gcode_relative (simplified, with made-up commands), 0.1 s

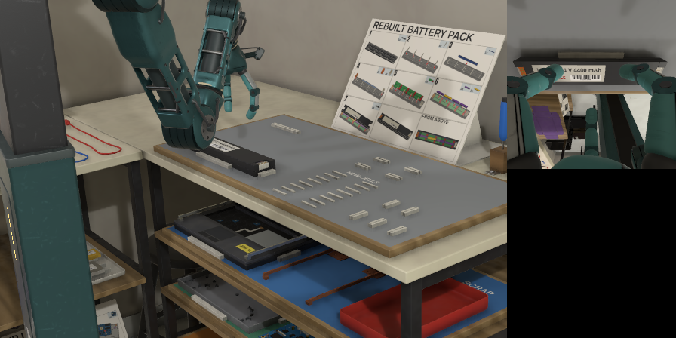R 356 275 122, -1 -1 -100, -32 -95 2, 85, tips 0 -51 152, 44 25 152, -44 25 152. Base. Camera -285 -1431 594, 36 88 -32, 92 -39 -6

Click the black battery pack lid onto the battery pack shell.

G91 G1 X0.1 Y0.1 Z5.3 A0.0 B0.0 C0.0 S84.9
